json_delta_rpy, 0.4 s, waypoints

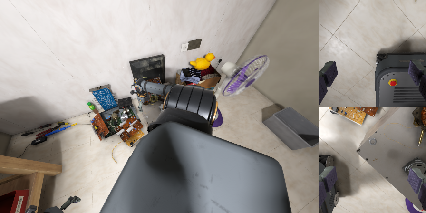R 387 -483 190, 0 0 -100, 0 -100 0, 106. L 422 216 195, 0 0 -100, 0 -100 0, 106. Camera 80 -68 898, 22 -53 -82, -92 -39 0

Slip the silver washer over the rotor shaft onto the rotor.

{"right": {"position": {"x": 0.6, "y": 0.1, "z": -48.5}, "rotation": {"roll": -0.1, "pitch": -0.1, "yaw": 0.0}}, "left": {"position": {"x": 0.2, "y": -0.4, "z": -48.5}, "rotation": {"roll": -0.1, "pitch": -0.1, "yaw": 0.0}}}
